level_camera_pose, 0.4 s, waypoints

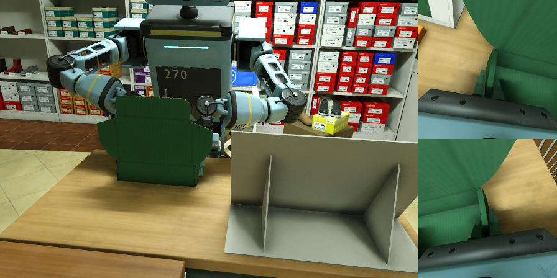R -254 467 925, -8 77 -64, -99 0 13, 9. L -26 467 895, -8 75 -66, -99 0 12, 10. Base. Camera 494, 1 37 93, 100 -2 0
R437617481492577436401500513009 L494617474492575434401500512010 B500500500

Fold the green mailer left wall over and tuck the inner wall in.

R436617481491576435401499512008 L494622473493574434401500512009
